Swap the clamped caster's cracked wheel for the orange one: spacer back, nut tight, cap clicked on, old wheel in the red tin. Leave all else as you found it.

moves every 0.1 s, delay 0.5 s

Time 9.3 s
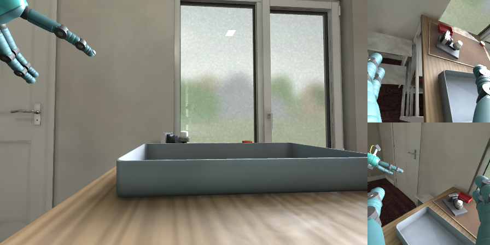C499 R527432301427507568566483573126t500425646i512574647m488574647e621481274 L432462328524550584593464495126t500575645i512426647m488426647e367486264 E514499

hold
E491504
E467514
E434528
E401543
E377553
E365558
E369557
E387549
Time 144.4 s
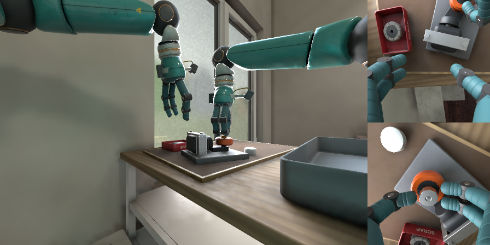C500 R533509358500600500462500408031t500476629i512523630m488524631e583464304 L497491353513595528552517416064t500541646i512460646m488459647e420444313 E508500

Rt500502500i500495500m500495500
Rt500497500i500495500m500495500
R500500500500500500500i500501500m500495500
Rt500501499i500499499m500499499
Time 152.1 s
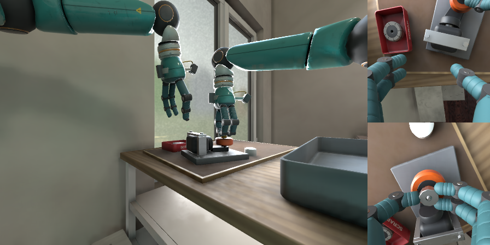C500 R533509358500600500496500400015t500482629i512515630m488514630e583464304 L497491353513595528552517416064t500541646i512460646m488459647e420444313 E508500

R501499498500556500500e501499500
R500500498501556500500
R500500498501556500500
R500499498500556500500e500499500
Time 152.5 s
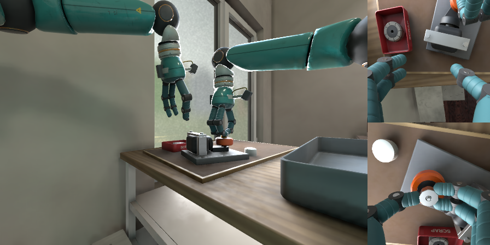C500 R533510358500600500423500436015t500482629i512514630m488513630e583465304 L497491353513595528552517416064t500541646i512460646m488459647e420444313 E508500

R499499498500556500500
R499500498500556500500
R499500498500556500500e500499500
R499499498500556500500
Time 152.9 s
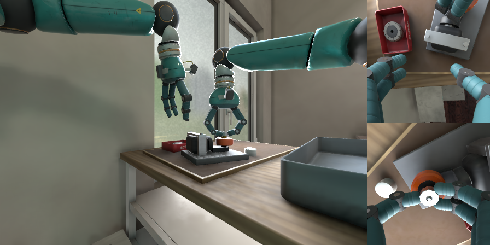C500 R534510358500600500401500514014t500483629i512514630m488513630e583465304 L497492353513595528552517416064t500541646i512460646m488459647e420444313 E508500

R498499498501556500500
R498500498501556500500
R498499499500556500500e501498499
R498499499500555500500
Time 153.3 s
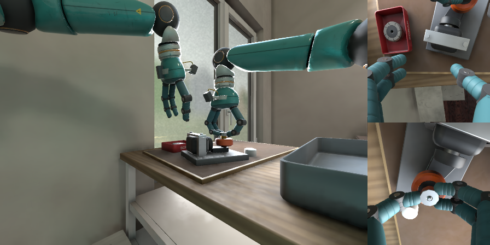C500 R534510358500600500444500583014t500483629i512515630m488514631e583465304 L497492353513595528552517416064t500541646i512460646m488459647e420444313 E508500

R498499499500555500500
R498499500500556500500
R498499500501556500500e499498500
R499499500501556500500
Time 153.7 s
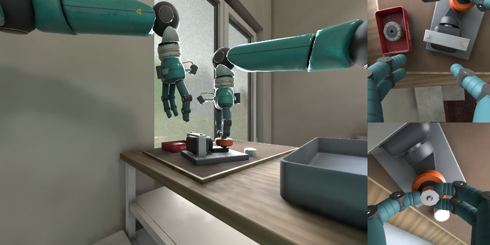C500 R533510357500600500525500597014t500483629i512515630m488514631e583465304 L497492353513595528552517416064t500541646i512460646m488459647e420444313 E508500

R499499500500556500500t500507496i500493497m500493496
R499500500500556500500t500502499i500498499m500498499
R499500500500549500500t500499500i500501500m500501500e498498501
R500500499500483500500t500498500i500502500m500501500
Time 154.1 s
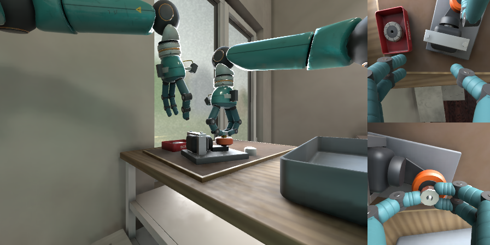C500 R533509357500600500588500547014t500483629i512515630m488514631e583465304 L497491353513595528552517416064t500541646i512460646m488459647e420444313 E508500

R500500499500464500500t500497500i500504500m500502500
Rt500496500i500504500m500505500
Rt500494499i500506499m500509499
Rt500496500m500507499
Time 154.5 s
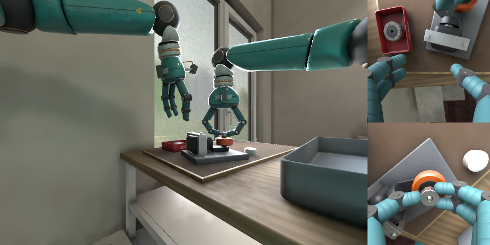C500 R533509358500600500595500468016t500482629i512515631m488515631e583465304 L497492353513595528552517416064t500541646i512460646m488459647e420444313 E508500

Rt500498500i500503500m500503500
hold
Rt500501500
R500500500500487500500
